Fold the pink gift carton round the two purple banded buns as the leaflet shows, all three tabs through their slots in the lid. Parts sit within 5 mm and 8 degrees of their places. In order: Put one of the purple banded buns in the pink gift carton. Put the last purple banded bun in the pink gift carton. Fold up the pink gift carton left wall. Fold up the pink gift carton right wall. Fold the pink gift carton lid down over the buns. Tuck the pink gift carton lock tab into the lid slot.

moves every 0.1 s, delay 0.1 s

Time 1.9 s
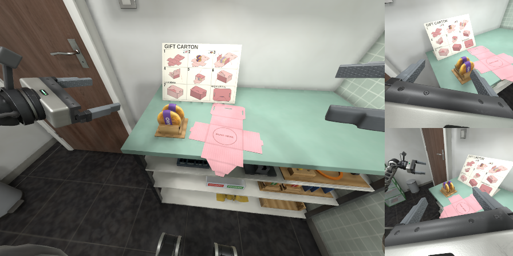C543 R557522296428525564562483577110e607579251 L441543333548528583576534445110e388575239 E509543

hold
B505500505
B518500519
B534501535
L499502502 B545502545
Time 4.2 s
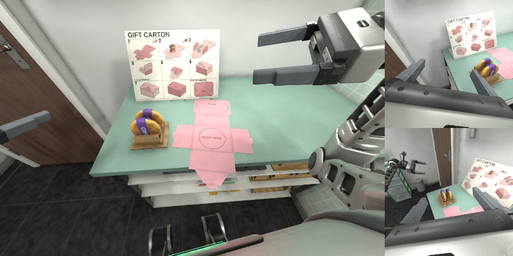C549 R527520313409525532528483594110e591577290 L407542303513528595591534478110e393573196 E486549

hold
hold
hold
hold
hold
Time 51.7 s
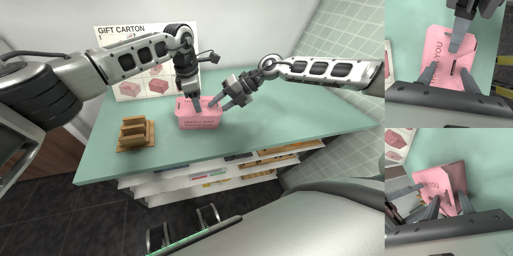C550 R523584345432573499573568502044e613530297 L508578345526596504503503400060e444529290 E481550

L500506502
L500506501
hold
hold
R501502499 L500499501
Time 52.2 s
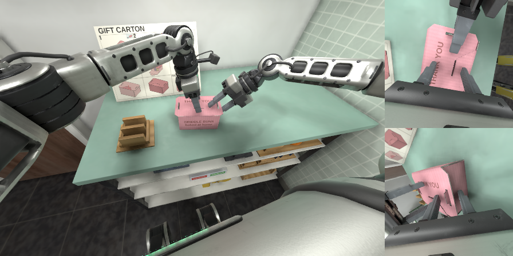C550 R523584345432573499573568502044e613530297 L508579345526596504503503400060e445529290 E481550

R503497499 L499491501
R511486499500499498500 L492477499501499500500
R519475498502498498523 L483469496501497499518
R521473494505494497500 L471474493501493497500
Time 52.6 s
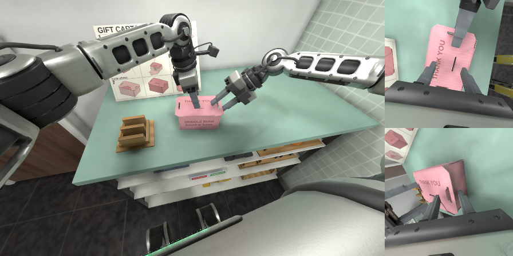C550 R527579344433574498574567503043e614529296 L506572345526596505504504400060e443527290 E481550

R520475492508491496540 L462483490501489495532
R519476490510490495500 L456488489500487493500
R518476489511490495522 L454490488500486493517
R518476489511489495500 L453491487500485493500
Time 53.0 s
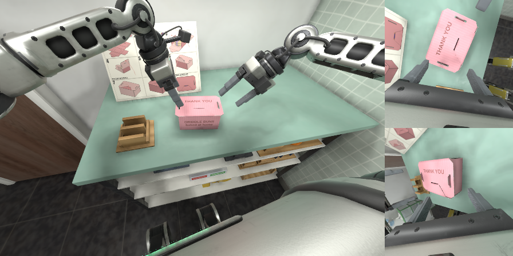C550 R536568340438579500577560521102e619527289 L489564340533594511522504402108e423524285 E481550

R517478490510489495500 L456492488500486494500
R510487494 L473495493500492497500
R503497498501498499500 L492499498500498499500
hold
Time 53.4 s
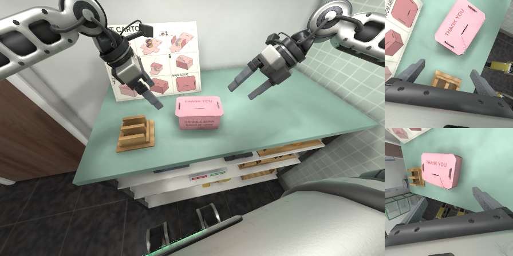C550 R541560337443582503577553537110e621527283 L474561336537591518537503407110e405526276 E481550

hold
hold
R500500500
hold
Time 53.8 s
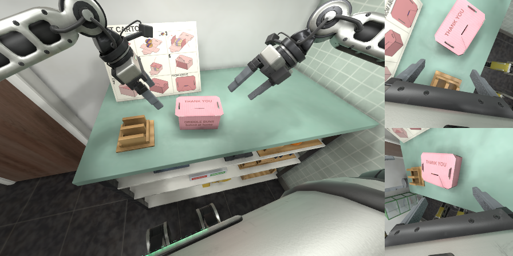C550 R541561337443582502577552537110e621527283 L474561336537591517537503407110e405526276 E481550

hold
hold
hold
hold
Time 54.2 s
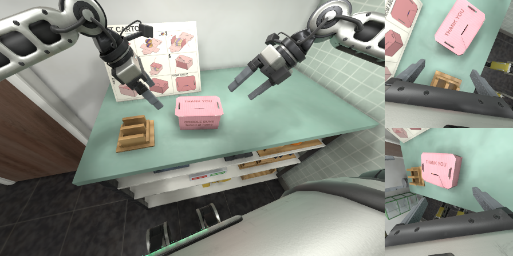C550 R541560337443582502577552537110e621527283 L474561336537591517537503407110e405526276 E481550

done
